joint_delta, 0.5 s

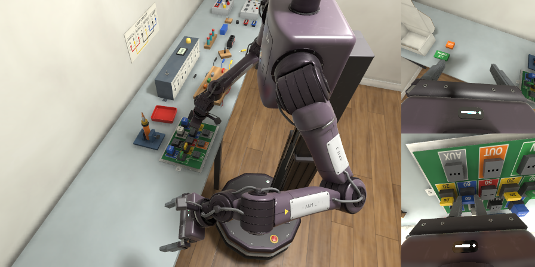R joints -1 28 -44 98 -9 -69 74, 385 -124 47, 28 -7 -96, 27 96 0, 28. L joints -34 25 53 126 -65 -26 -121, 396 456 322, 75 2 -66, 4 -100 1, 110. Torso joints 918. Base. Camera 269 721 1051, 6 -63 -77, -100 -6 -3

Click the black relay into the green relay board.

R499502499504502500501511 B500500500
